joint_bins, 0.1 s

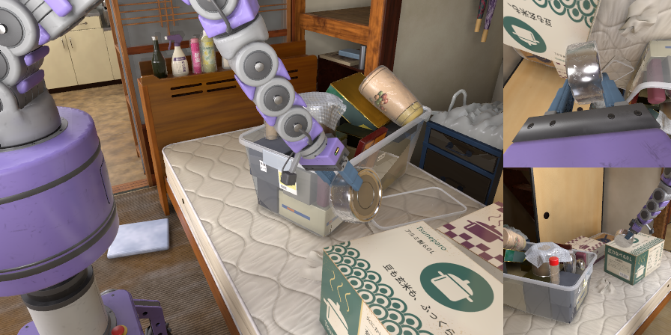R joints 22 19 8 25 -24 -5 -35, 628 -288 385, 60 -14 -79, -24 91 -35, 51. Torso joints 79. Base. Camera 127 -857 827, 38 79 -48, 89 -45 -4

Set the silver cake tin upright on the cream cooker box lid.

135 129 126 130 124 122 118 119 128 128 128 128
